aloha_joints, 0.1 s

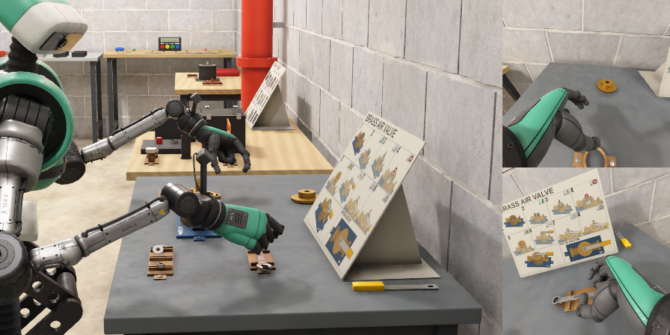R joints -11 42 19 126 53 -48 60, 495 -287 60, 40 69 -60, 86 -50 0, 17, tips 17 25 107, 17 69 108, 6 44 74, -10 40 66, -21 39 60. L joints 27 41 1 101 61 -70 33, 580 286 77, 12 -60 -79, -98 -20 1, 68, tips 15 -7 125, 23 -89 126, 6 -89 125, -10 -40 66, -21 -39 59. Torso joints 222. Base. Camera 66 -1832 534, 25 95 -20, 97 -26 0
[0.478, 0.715, 0.016, 1.769, 1.058, -1.217, 0.581, 0.70, 0.015, -0.007, 0.125, 0.023, -0.089, 0.126, 0.006, -0.089, 0.125, -0.010, -0.040, 0.066, -0.021, -0.039, 0.059, -0.193, 0.728, 0.327, 2.205, 0.922, -0.835, 1.052, 0.18, 0.017, 0.025, 0.107, 0.017, 0.069, 0.108, 0.006, 0.044, 0.074, -0.010, 0.040, 0.066, -0.021, 0.039, 0.060, 0.222, 0.000, 0.000, 0.000]

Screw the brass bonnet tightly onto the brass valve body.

[0.734, 0.674, -0.222, 1.667, 0.854, -1.295, 0.655, 0.58, 0.015, -0.018, 0.124, 0.023, -0.085, 0.126, 0.006, -0.083, 0.125, -0.010, -0.040, 0.064, -0.021, -0.040, 0.058, -0.194, 0.728, 0.328, 2.203, 0.924, -0.834, 1.050, 0.18, 0.017, 0.025, 0.107, 0.016, 0.070, 0.108, 0.006, 0.044, 0.074, -0.010, 0.040, 0.066, -0.021, 0.039, 0.059, 0.222, 0.000, 0.000, 0.000]
